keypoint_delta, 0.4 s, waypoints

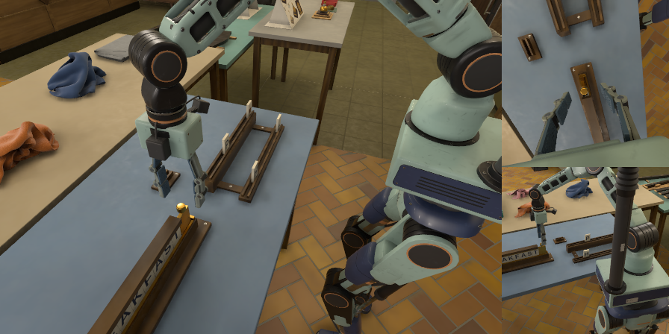R -134 451 426, -1 100 0, 95 1 -32, 69. Base. Camera 612, 2 66 75, 100 -2 0

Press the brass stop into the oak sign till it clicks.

R545450529491501504512500497 B500500500
